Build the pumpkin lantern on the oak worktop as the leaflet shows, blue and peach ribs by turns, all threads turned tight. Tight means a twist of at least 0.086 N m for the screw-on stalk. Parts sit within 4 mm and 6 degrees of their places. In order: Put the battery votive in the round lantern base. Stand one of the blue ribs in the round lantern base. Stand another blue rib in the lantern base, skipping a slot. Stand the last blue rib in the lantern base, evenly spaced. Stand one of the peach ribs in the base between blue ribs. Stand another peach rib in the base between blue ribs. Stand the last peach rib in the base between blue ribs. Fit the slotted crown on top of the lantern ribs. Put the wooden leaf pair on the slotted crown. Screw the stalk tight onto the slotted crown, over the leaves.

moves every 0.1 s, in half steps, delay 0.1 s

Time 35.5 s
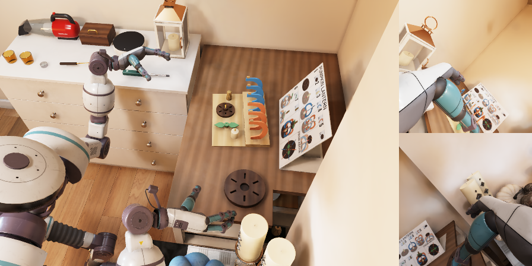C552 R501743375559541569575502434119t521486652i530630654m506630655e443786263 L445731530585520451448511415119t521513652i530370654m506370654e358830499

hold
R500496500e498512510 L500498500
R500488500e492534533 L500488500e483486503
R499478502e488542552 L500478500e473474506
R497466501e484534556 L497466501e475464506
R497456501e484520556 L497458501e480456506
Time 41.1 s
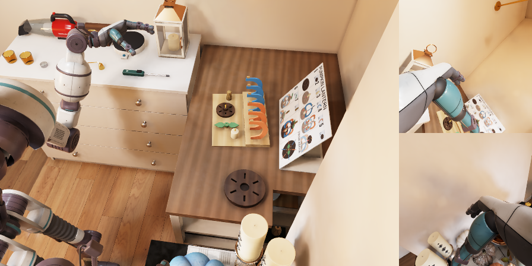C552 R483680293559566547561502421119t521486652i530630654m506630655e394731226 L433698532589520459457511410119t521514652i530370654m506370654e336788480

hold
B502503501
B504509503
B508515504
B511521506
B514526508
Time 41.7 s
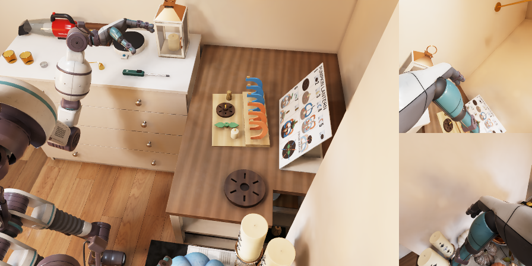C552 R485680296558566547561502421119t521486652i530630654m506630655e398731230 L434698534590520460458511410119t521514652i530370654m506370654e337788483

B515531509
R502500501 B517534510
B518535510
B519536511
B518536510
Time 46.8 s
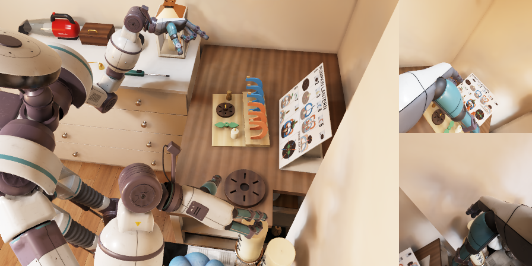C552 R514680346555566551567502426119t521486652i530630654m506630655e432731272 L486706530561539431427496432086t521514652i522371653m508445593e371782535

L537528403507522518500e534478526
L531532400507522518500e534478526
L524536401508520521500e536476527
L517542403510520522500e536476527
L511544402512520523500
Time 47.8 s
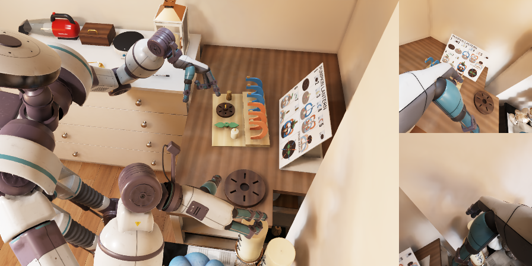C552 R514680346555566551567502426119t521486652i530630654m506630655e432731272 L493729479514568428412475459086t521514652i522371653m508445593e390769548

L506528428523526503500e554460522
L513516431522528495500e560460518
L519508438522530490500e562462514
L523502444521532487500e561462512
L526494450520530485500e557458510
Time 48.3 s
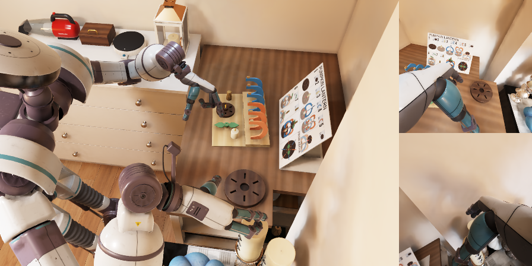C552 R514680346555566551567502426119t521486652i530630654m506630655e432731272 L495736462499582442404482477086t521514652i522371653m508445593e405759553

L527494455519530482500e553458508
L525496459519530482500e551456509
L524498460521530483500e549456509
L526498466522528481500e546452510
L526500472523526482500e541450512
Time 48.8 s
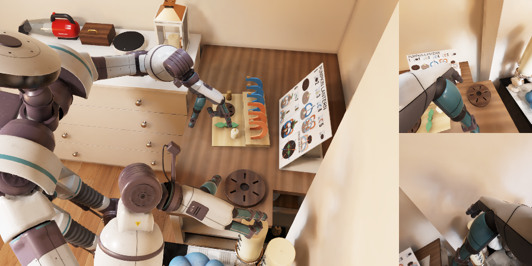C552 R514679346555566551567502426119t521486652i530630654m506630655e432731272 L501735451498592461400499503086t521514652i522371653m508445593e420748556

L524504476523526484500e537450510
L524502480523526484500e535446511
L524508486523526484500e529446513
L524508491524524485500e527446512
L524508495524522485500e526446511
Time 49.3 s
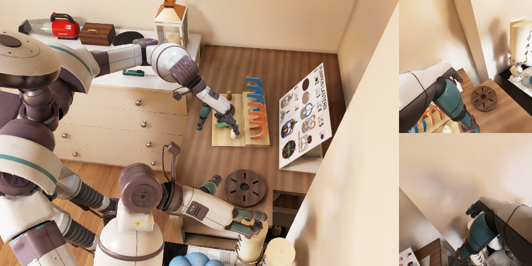C552 R514680346554566551567502426119t521486652i530630654m506630655e432731272 L508738447505598482404510527086t521514652i522371653m508445593e430734558

L524510500524522486500e521446512
L524514504523520488500e517448512
L524510511524520486500e514446513
L522512514524518486500e511446514
L521514516523516488500e510446513
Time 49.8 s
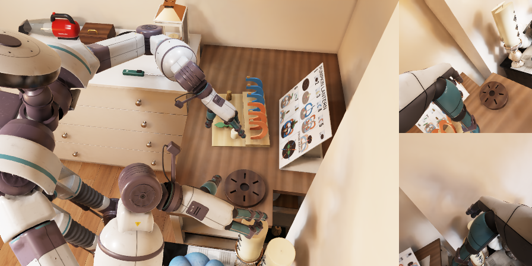C552 R514680346554566551567502426119t521486652i530630654m506630655e432731272 L515741449515599503413512548086t521514652i522371653m508445593e436719561

L520512518520514489500e505448513
L518516519519512491500e502450514
L516520523517510492500e499454513
L515518526515510491500e493456515
L510520526514508493500e492458514
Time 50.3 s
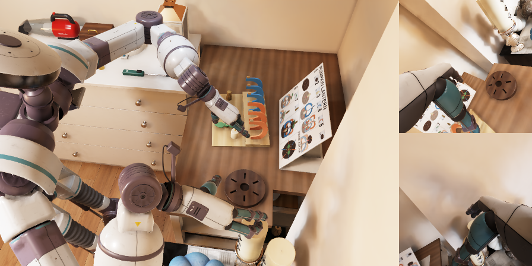C552 R514679346555566551567502426119t521486652i530630654m506630655e432731272 L520745455525595519420510559086t521514652i522371653m508445593e437706565

L507520527512506492500e492458512
L507518527512506492500e490460513
L505524528511506494500e491464511
L506518531510504493500e489464510
L503522532509504495500e486470511
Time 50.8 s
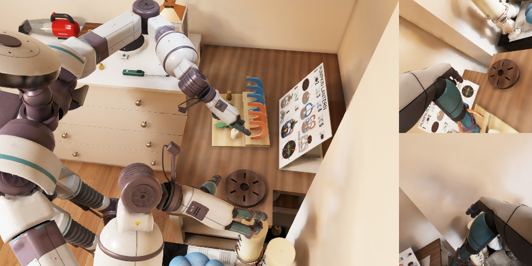C552 R514679346555566551567502426119t521486652i530630654m506630655e432731272 L523750463533590528424507565086t521514652i522371653m508445593e435695568

L501518531508504497500e487470510
L501516531508504497500e487470510
L500518530508504497500e484478511
L500516530508504497500e485480509
L500516530507504499500e485480509
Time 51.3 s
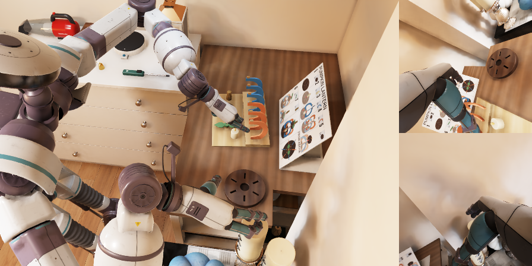C552 R514679346555566551567502426119t521486652i530630654m506630655e432731272 L523755472537586534427505568086t521514652i522371653m508445593e431688571

L497516527507502499500e487482510
L498512525505502498500e488482508
L496512524505502498500e489482506
L498512525504502500500e485486509
L497512521504502500500e488490508
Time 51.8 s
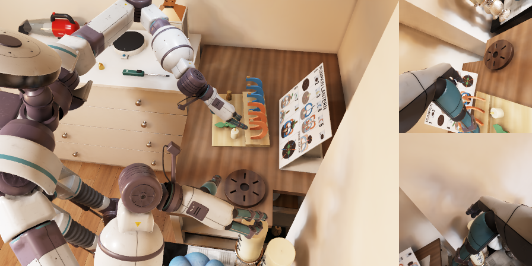C552 R514680346555566551567502426119t521486652i530630654m506630655e432731272 L523759479540584538429502570086t521514652i522371653m508445593e427683573

L496512518504502500500e491490505
L497508516503502499500e492490503
L498506514503502499500e491490505
L496508514e492494503
L498504510e495492502
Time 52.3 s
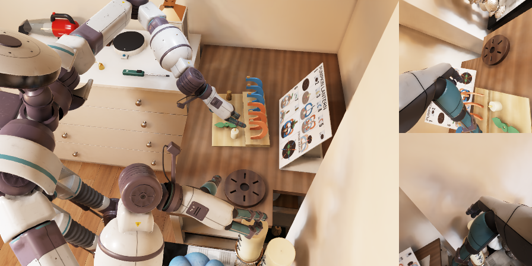C552 R514680346554566551567502426119t521486652i530630654m506630655e432731272 L522761484541582539430501572086t521514652i522371653m508445593e425681575

L499504508502500501500
L498504505
L500500504
hold
hold
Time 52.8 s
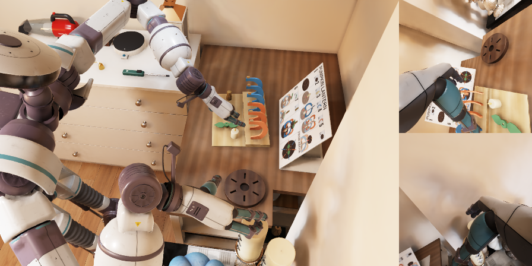C552 R514680346555566551567502426119t521486652i530630654m506630655e432731272 L522762486541582540430500572086t521514652i522371653m508445593e423680575

hold
hold
hold
hold
L499500497
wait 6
L500528500t500497501i500510502
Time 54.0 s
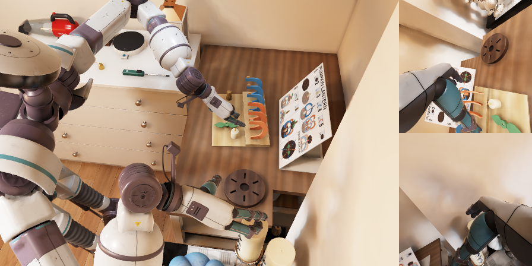C552 R514680346554566551567502426119t521486652i530630654m506630655e432731272 L521762485541582540430500572086t521514652i522371653m508445593e424680575

L499558502t500494501i500514502
L499582502t500491501i500515501
L502588501t500490500i500512500e524530486
L500578500t500489500i500511500
L500554500t500489500i500510500
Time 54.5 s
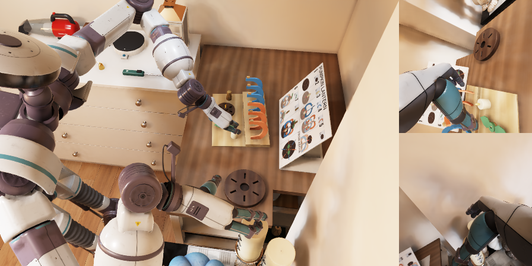C552 R514680346555566551567502426119t521486652i530630654m506630655e432731272 L521780486540582540430499572065t522503653i522389654m508445593e427685573

L498528499t500489500i500511500
Lt500489500i500506500
L500500500t500489500i500505500
Lt500495500i499500500
Lt500494500i500509500m500500499
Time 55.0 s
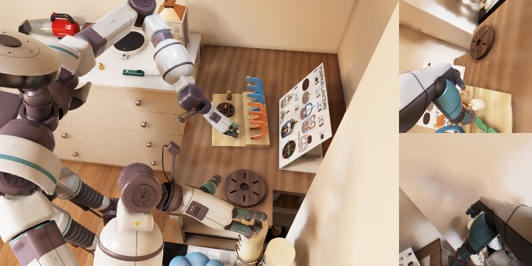C552 R514679346555566551567502426119t521486652i530630654m506630655e432731272 L521785486541582540430500572042t522486653i522401654m508445593e429688572

Lt499500500i500501500m501500500
Lt500497500i500501500
Lt500496500i500503500
L505508504t501486499i501513499m500500497
L516524509501500498500t500498500i500499500m499500500
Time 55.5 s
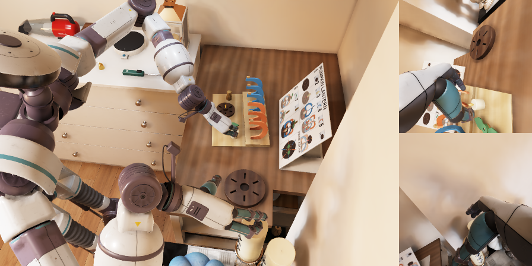C552 R514680346555566551567502426119t521486652i530630654m506630655e432731272 L522785486541582540430500572035t521481653i522406654m509445593e429688572

L524536515
L527540519
L524540520m500500501e510510493
L520538518e509508495
L517534516498502499500t500497500i500503500e507510494
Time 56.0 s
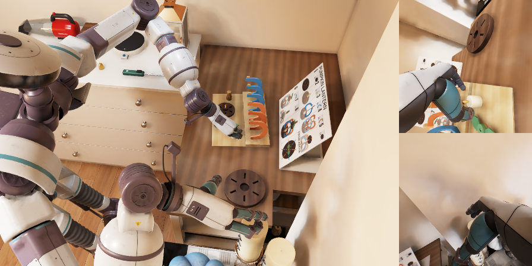C552 R514679346555566551567502426119t521486652i530630654m506630655e432731272 L528794490541582540430500572035t521480653i522404654m508445593e431692571

L515532515t500495500i500505500
L512522512t500495500
L506512505t500496500i500504500
Lt500496500i500504500
L500500500i500504500
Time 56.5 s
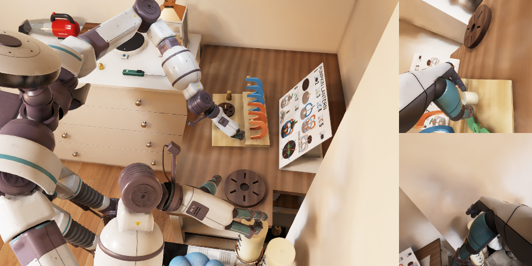C552 R514680346554566551567502426119t521486652i530630654m506630655e432731272 L531800493542582539431501572028t521475653i522409654m508445593e433694570

Lt500496500i501504500
Lt500496500i501504500
Lt500496500i501504500
Lt500496500i500504500
Lt500496500i500504500
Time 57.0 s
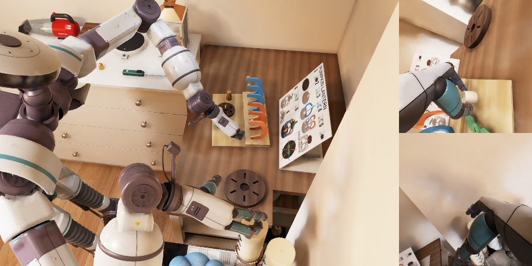C552 R514680346554566551567502426119t521486652i530630654m506630655e432731272 L531800493542582539431501572019t522470653i523415655m508445593e433694570

Lt499500500i500499500
Lt500496499i500504499m500500499
Lt501492498i501508498m500501496
Lt501489497i501511497
Lm500500496
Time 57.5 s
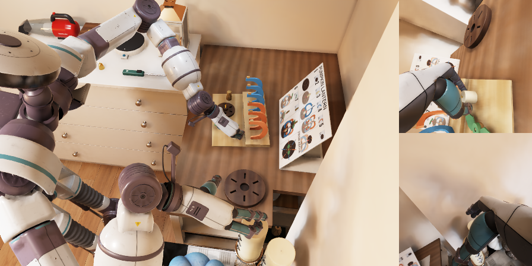C552 R514680346554566551567502426119t521486652i530630654m506630655e432731272 L531800493542582539431501572016t522468653i523416654m508446591e433694570

Lt500489498i501511498m500500496
Lt501489498m500500496
Lm500500496
L500488496m500500496
L500466489500502500500
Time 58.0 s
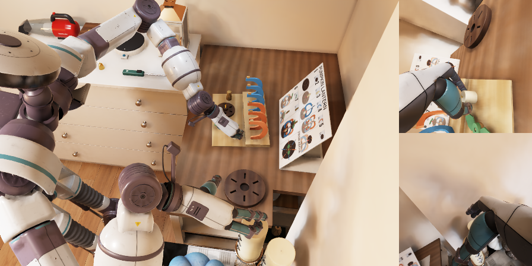C552 R514680346554566551567502426119t521486652i530630654m506630655e432731272 L531800493542582539431501572016t521467653i523417655m508446585e433694570

L502454466499508502500m500500496
L506458433498518504500e529474484
L507470407498524504500t500494499i501507499m500499497e548476471
L508478398498526504500t500497499i500504499e556482462
L508484398499528502500m500499500e555486461
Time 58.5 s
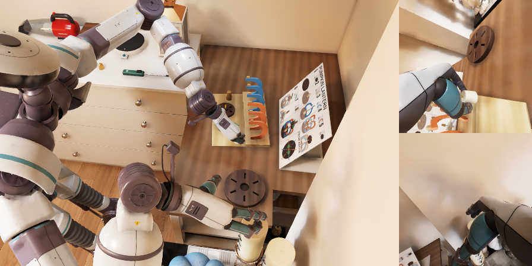C552 R514679346555566551567502426119t521486652i530630654m506630655e432731272 L532791477545583533441500581016t521467653i523417655m509445580e438689567

L508486398497528501500i501504499m500500501e556486457
L506488398497528501500m500500502e559486452
L504490397498528499500e559488447
L507492396499528497500
L509496397501528498500i500504499
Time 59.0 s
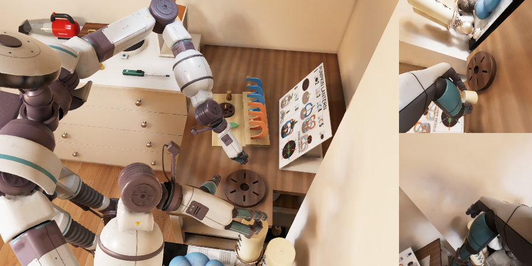C552 R514679346555566551567502426119t521486652i530630654m506630655e432731272 L534787449552583520464501593017t521468653i523417655m508445581e453686555

L507504400501526498500
L506510404499526497500t500495499
L503522425499520497500t501494499i501506499m500500499e541512448
L502530455499512497500t501492499i501507499
L502528481t501494499i501506499m500499498
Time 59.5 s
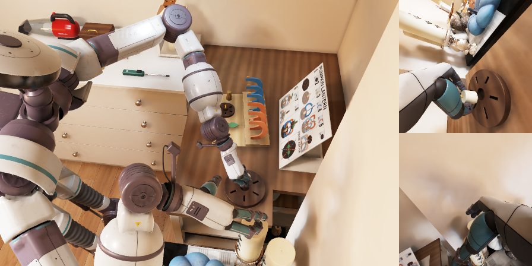C552 R514680346554566551567502426119t521486652i530630654m506630655e432731272 L536790425557582509484500599017t521468653i523417654m509445581e467686539

L500516496t500496500i500505499m500500499
Li500504499m500500501
L499500502500502500500
hold
Lm500500501
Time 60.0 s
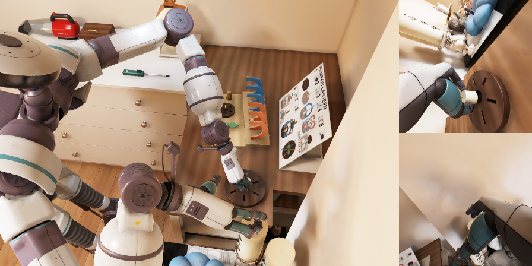C552 R514679346555566551567502426119t521486652i530630654m506630655e432731272 L536793424557582507486501599017t521468653i523416655m509445581e469689537

hold
L500502500499500502500
L498506499
L498510499499498502500
L497512501499498502500
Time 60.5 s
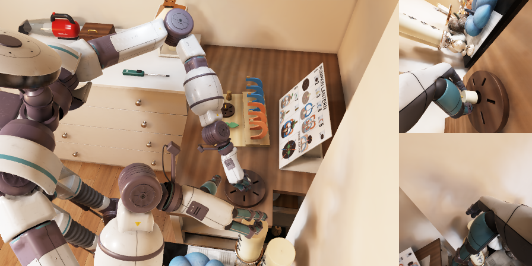C552 R514680346555566551567502426119t521486652i530630654m506630655e432731272 L536794424556582507486501599017t521468653i523416655m509445581e469689537

L497512501499500502500
L497512501
L498512499
L500510500
L500510500
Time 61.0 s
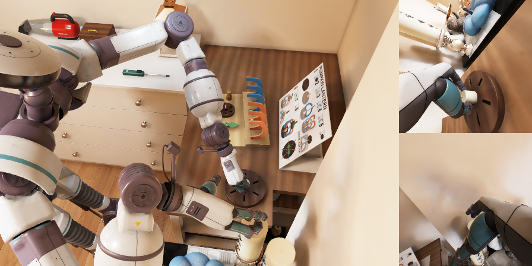C552 R514680346554566551567502426119t521486652i530630654m506630655e432731272 L535798423555583507486501599017t521468653i523416655m509445581e469692537

L500512500
L500514500
L500512500
L500508500
L500500500t502494499i501506499
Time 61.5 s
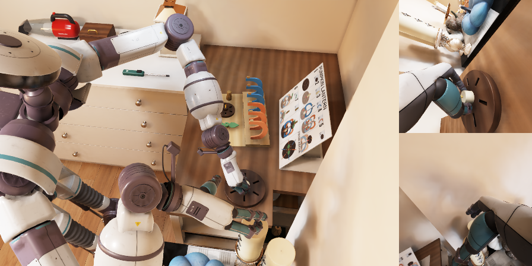C552 R514679346555566551567502426119t521486652i530630654m506630655e432731272 L535800423556583507486501599017t520468653i523416655m509445581e469694537

Lm500500499
Lt502493499i501508499m500500498
hold
hold
hold
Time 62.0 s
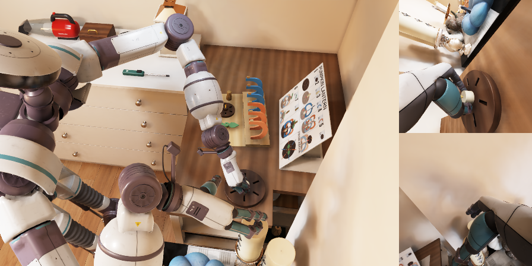C552 R514680346555566551567502426119t521486652i530630654m506630655e432731272 L535800423555583507486501599017t521468653i523417655m509445579e469694537

L500500500499500502500t501495499i501504499
Lt500499500i500501500
Lt500501500i500499500
hold
Lt500501500i500499500
Lt500501500
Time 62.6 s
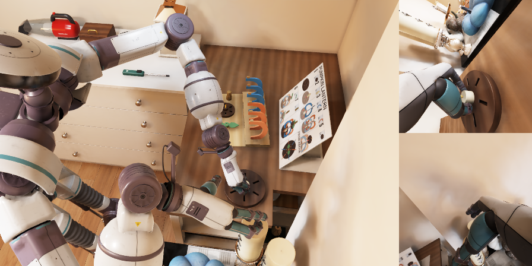C552 R514680346555566551567502426119t521486652i530630654m506630655e432731272 L535800423555583507486501599019t521469654i523415655m509445579e469694536

Lt500504500i499496500
Lt500507500i499493500m500501505
Lt501507500i500495500m500500507
Lt501503500m500500507
Lm500500507
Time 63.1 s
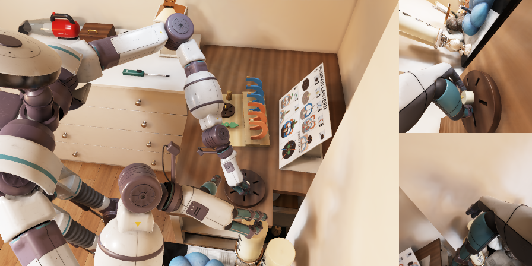C552 R514680346555566551567502426119t521486652i530630654m506630655e432731272 L535800423555583507486501599027t521475653i522409655m509446584e469694536

Lm500501506
L501494498t500499500m500500505
L501470498
L502450501t500499500
L502446501
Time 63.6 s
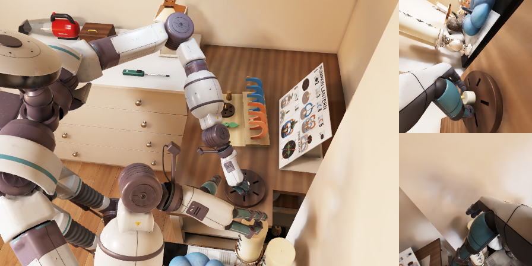C552 R514680346554566551567502426119t521486652i530630654m506630655e432731272 L535797423555583507486501599027t521475653i523409655m509446592e469692537

L498460499
L500478500
L502494501
hold
hold
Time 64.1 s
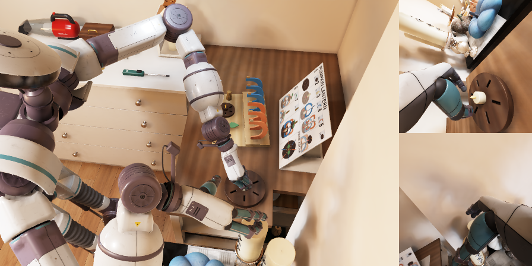C552 R514680346554566551567502426119t521486652i530630654m506630655e432731272 L536789424555583507486501599027t521475653i522409655m509445592e469684538

hold
hold
Lt500502500i500497500m500500502
Lt500511502i501486502m499499518
Lt500525502i503475501m498478546
Lt500532499i507469498m499442556
